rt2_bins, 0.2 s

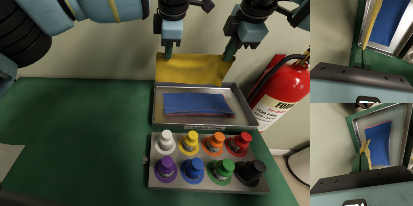R 646 -141 186, 25 4 -97, -96 -13 -25, 2. L 626 42 187, 25 4 -97, -96 -12 -25, 2. Base. Head 10 48. Camera 224 13 398, 66 12 -74, 17 -98 0

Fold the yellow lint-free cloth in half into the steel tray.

0 132 115 126 128 128 128 245 132 114 126 128 127 130 255 128 128 128 128 128
